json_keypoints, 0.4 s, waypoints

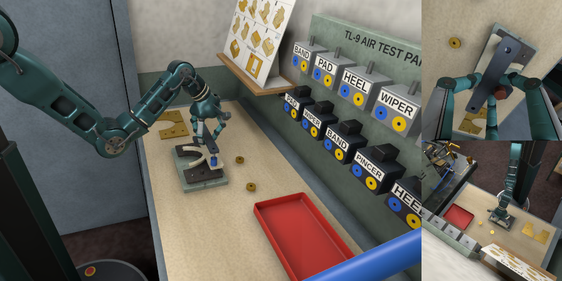R 458 275 137, 0 -1 -100, -95 -31 0, 35, tips 0 -28 152, 20 12 149, -23 13 150. Base. Camera 519 -482 655, -5 82 -57, 100 7 1
{"arm": {"points": [457.6, 275.3, 257.0, 483.9, 283.1, 136.9, 431.3, 266.1, 137.0], "thumb": [0.0, -28.4, 151.5], "index": [20.0, 11.5, 149.2], "middle": [-22.8, 13.2, 150.5]}, "base": [0.0, 0.0, 0.000]}

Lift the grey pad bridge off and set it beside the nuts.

{"arm": {"points": [476.2, 270.1, 280.7, 495.8, 275.4, 160.7, 456.9, 263.6, 160.7], "thumb": [0.0, -1.7, 138.7], "index": [-3.8, -2.4, 135.0], "middle": [4.2, -3.1, 134.4]}}
